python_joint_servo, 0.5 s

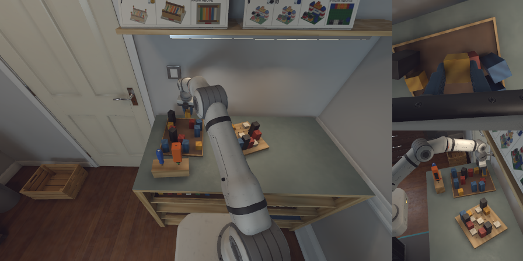R joints -18 58 57 -6 56 32, 774 212 130, 17 -3 -98, -20 -98 0, 36. Torso joints 583. Base. Camera 3 151 755, 69 1 -72, 1 -100 0
arm.servo_j([-0.313, 1.013, 0.998, -0.099, 0.978, 0.565])
arm.gripper.move(0.036)
torso.move(0.583)
base.move(0.000, 0.000, 0.000)

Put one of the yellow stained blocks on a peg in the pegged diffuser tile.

arm.servo_j([-0.174, 0.808, 1.305, -0.147, 0.906, 0.839])
arm.gripper.move(0.028)
